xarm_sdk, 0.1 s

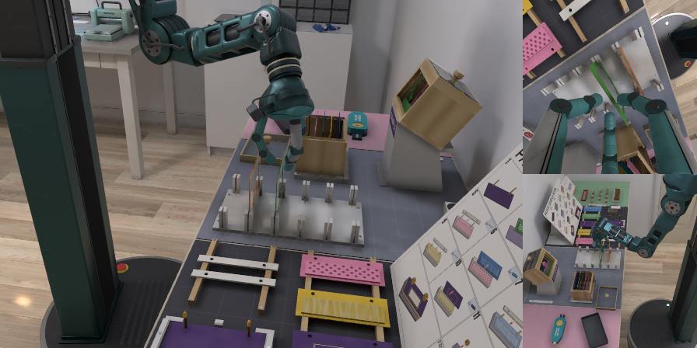R 410 -265 133, 0 0 -100, -33 94 0, 26, tips 0 -22 152, 18 11 153, -19 11 153. Base. Camera 331 -1049 535, 4 87 -49, 100 -3 3
arm.set_servo_cartesian([410.2, -265.4, 133.3, -180.0, 0.1, -160.6])
arm.set_gripper_position(152)
arm.move_thumb(0.0, -21.6, 152.2)
arm.move_index(18.4, 10.6, 152.6)
arm.move_middle(-18.8, 10.9, 152.5)
base.move(0.0, 0.0, 0.0)

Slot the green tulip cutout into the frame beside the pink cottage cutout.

arm.set_servo_cartesian([409.8, -265.9, 131.2, -179.8, 0.1, -160.6])
arm.set_gripper_position(154)
arm.move_thumb(0.0, -21.9, 152.3)
arm.move_index(18.8, 10.3, 152.6)
arm.move_middle(-18.4, 10.9, 152.4)
